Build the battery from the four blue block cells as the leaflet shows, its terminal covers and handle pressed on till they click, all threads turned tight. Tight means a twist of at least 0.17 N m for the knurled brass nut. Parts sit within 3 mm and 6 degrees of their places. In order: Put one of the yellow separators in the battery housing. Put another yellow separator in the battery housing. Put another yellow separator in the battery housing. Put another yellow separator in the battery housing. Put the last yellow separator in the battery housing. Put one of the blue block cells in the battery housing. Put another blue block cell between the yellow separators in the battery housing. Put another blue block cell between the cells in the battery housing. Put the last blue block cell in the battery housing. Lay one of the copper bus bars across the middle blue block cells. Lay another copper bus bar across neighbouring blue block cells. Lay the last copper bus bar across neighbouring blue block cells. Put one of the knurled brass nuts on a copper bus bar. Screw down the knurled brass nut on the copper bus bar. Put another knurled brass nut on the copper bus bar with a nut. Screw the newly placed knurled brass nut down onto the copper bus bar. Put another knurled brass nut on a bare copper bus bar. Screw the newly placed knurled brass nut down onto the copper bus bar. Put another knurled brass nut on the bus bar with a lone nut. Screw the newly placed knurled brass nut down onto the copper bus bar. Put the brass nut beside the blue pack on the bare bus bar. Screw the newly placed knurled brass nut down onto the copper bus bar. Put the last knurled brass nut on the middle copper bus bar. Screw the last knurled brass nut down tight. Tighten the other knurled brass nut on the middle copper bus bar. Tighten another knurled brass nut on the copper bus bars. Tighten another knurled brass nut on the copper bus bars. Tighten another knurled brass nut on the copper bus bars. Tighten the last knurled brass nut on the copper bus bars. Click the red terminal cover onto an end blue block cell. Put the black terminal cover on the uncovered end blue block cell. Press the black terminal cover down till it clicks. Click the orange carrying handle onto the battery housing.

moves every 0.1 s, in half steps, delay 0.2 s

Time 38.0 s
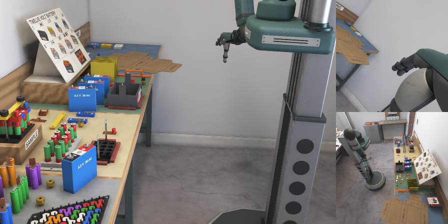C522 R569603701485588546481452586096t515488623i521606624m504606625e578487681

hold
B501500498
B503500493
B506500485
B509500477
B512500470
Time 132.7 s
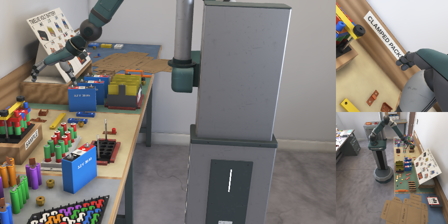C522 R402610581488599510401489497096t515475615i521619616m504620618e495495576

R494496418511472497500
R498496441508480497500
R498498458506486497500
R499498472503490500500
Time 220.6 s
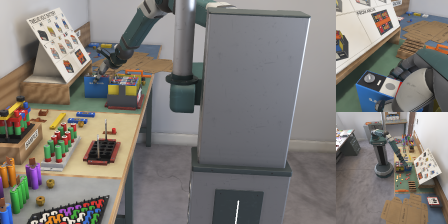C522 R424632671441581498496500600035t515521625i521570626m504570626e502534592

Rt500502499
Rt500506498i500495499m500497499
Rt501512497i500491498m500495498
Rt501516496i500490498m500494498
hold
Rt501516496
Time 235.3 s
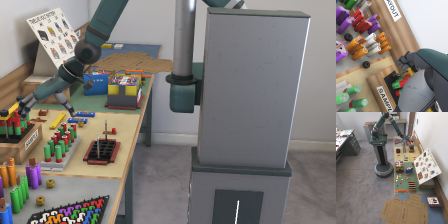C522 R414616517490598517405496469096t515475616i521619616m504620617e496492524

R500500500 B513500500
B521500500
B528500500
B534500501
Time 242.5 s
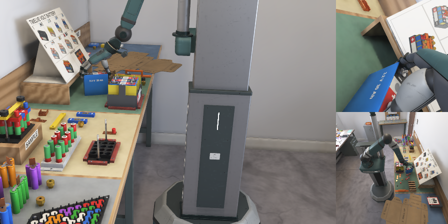C522 R423633680490598518405496469096t515491623i521614619m504612622e494503686

hold
R501482501
R501460501
R497434503
R500414503
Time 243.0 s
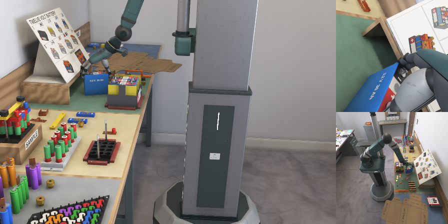C522 R424631680491598518405497469096t516492623i521612619m504611623e495502686

R502394504496504499500
R503388508493512496500
R506410517485524489500t500544500i500474506
R509444525478536482500
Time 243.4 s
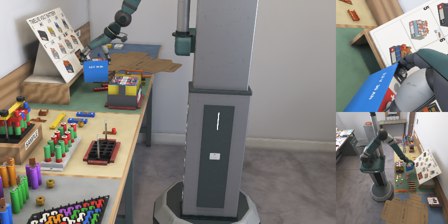C522 R423613680492598517404497471096t516492623i521612619m504611623e504492687

R510474531475542480500
R510486531477542481500
R512492531480542481500
R514494529480544481500
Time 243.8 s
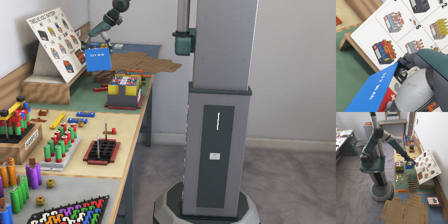C522 R426604685507600502400507496096t515492623i522613619m504612622e511485690

R514496529480546481500m501478502
R515496528481546482500
R515494528482546484500
R515494528484546482500
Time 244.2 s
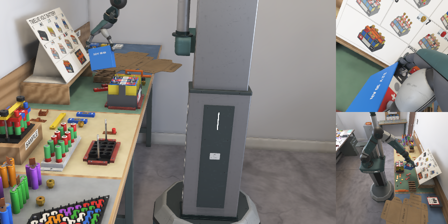C522 R429604690518597483406522526096t515492623i522613619m504612622e511485693

R515494528484546482500
R517494526487546482500
R518494525487546482500
R519496526488546483500
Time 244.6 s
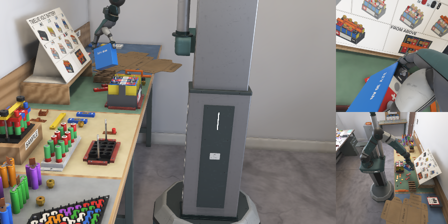C522 R432603694521592467421536549096t514493623i522613619m504612622e511485696

R518494525489548482500
R519494523489548482500
R519494523492548482500
R521496522492546482500
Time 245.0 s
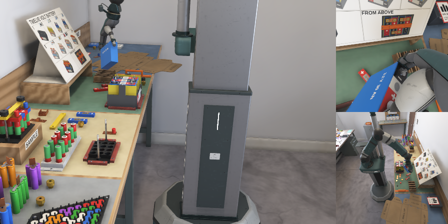C522 R436603700518585450451552570096t514493623i522613619m504612622e510486698

R521496522495546482500
R521496522495546482500
R521494522496546480500t502542499i498472506m500477502
R522494520498546479500
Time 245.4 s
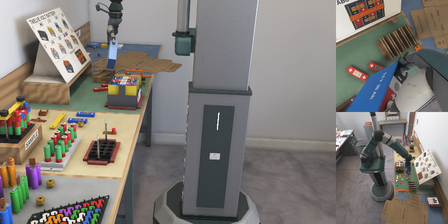C522 R439603704509580441484560579096t514493623i522614619m505613622e510486700

R520494519499546480500
R520494519501546482500
R522492518502546480500
R522492518503544479500
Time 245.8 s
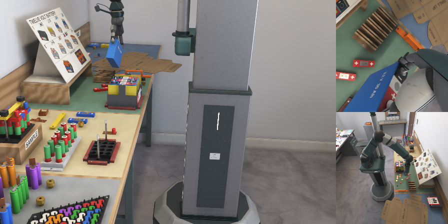C522 R443602707501579438515561578096t516494624i521614618m504613622e509487702

R520494519503544479500t499540499i499470507m500475502
R523494519506544479500
R522492518506542479500
R522492518508540480500
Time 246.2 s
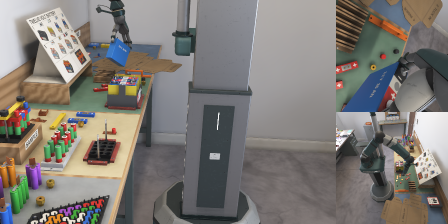C522 R447602711492581442553553567096t517494624i521614618m504613622e508489704

R520492516509540478500
R522492515511540477500t497540499i500470507m501475502
R522492515512540476500
R522492515513540477500
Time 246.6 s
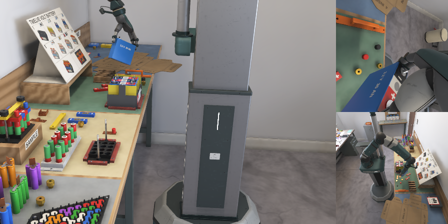C522 R451601715489586450578539549096t517494624i521614618m504613622e507490706

R520494513513538477500
R519494512515536475500
R519492512516536477500
R519492512516534477500
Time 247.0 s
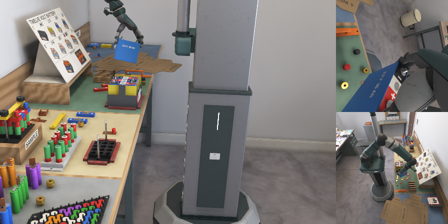C522 R455601718492592462594520527096t517494624i521614618m505613622e504493707

R516492509515528481500
R513494507512522484500t496539499
R507494504508514488500
R506494503505510491500
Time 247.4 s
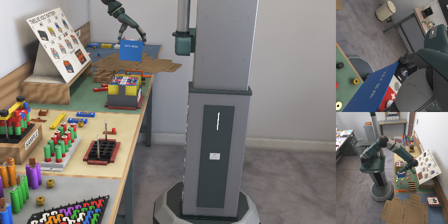C522 R459600721499597475600503506096t516494624i522614618m505613622e502496709

R506494503505508494500
R506496503504506496500
hold
hold
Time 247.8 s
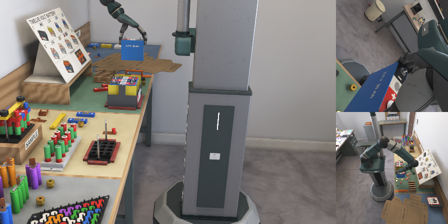C522 R460600722503598479600497498096t515494624i522614618m505613622e500498709

hold
B496500500
B486500500
B471500500
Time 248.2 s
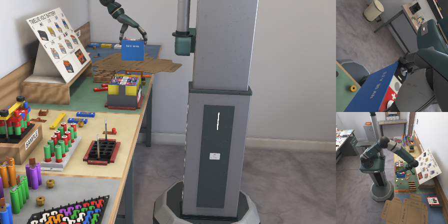C522 R460600722503598479600496497096t515494624i522614618m505613622e500498709

R501492493501500499500t499539500m500474503 B457500500
B446500501
R501494496 B441500501
B440500500
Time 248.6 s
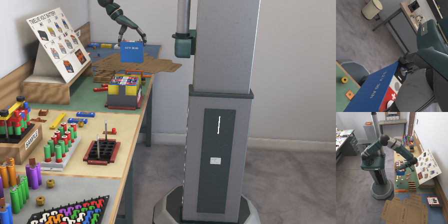C522 R460600708504598479600496497096t515493623i522614618m505613622e500498699

B444500500
B451500500
B463500500
R502496504 B478500500
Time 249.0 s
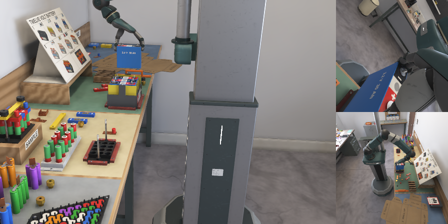C522 R459600683504598480600496497096t515493623i522613619m505612623e499498674

hold
hold
hold
hold
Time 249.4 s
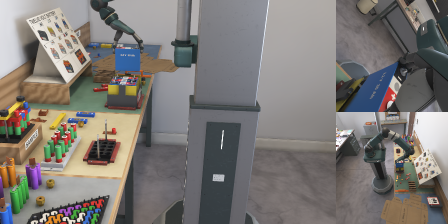C522 R458600675504598480600496497096t515493623i522614619m505612623e498498663

hold
R498504490504502498500t500539500m499475502
R495514482508504500500
R494520483
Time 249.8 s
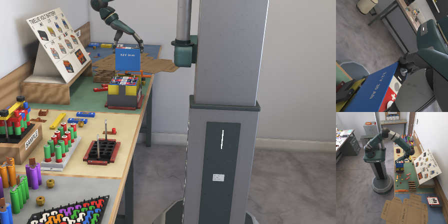C522 R458600676504598480600496497096t515493623i522614619m505612623e498498664

R498520493
R501512501
hold
R501494499500500500500
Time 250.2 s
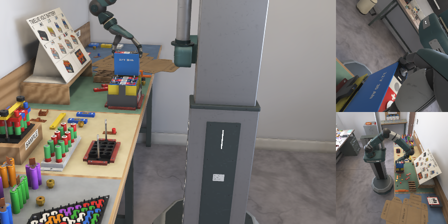C522 R457605673504599483600496496096t515493623i521614619m504612623e496500662

hold
hold
hold
R501494501
hold
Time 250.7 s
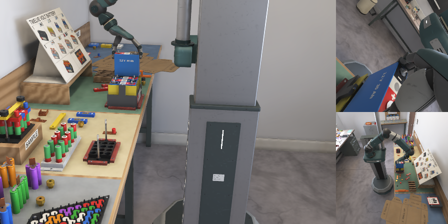C522 R458606673504599483600496496096t515493623i521614619m504612623e496501662

hold
hold
R501496501
R502496504497498500500
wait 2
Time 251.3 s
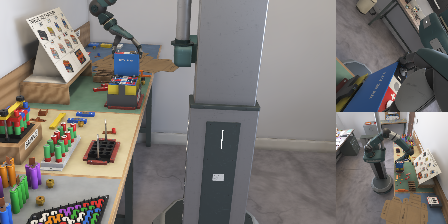C522 R458606673504599483600496496096t515493623i521614619m504612623e496501662

R501500501
R501506501
R501508501
R501506499
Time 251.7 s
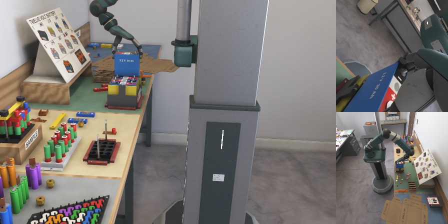C522 R458606674504598482600496497096t515493623i521614619m504612623e495501663

hold
hold
hold
R501512501
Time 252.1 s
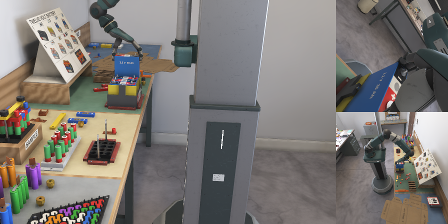C522 R458609674504598482600496497096t515493623i521614619m504612623e495502663

R500528500
R500532500
R500528500
R503526500m500474502
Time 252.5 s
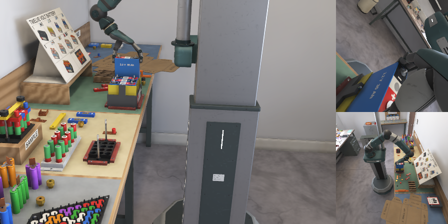C522 R458612674504598482600496497096t515493623i521614619m504612623e493504663

R503528500
R500536500
R503548500
R503546500
